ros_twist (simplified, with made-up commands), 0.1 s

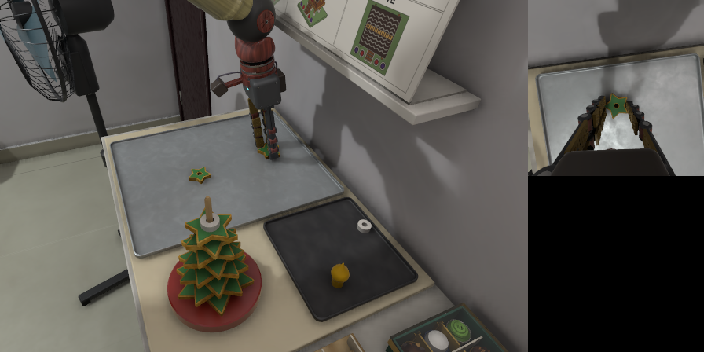R 807 167 40, 17 0 -99, -8 -100 -1, 41. Camera 518 -402 497, 34 68 -65, 91 -41 4

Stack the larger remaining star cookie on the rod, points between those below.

twist: {linear: {x: -0.005, y: -0.005, z: 0.036}, angular: {x: 0.00, y: 0.00, z: 0.00}}
gripper: {position: 0.039}
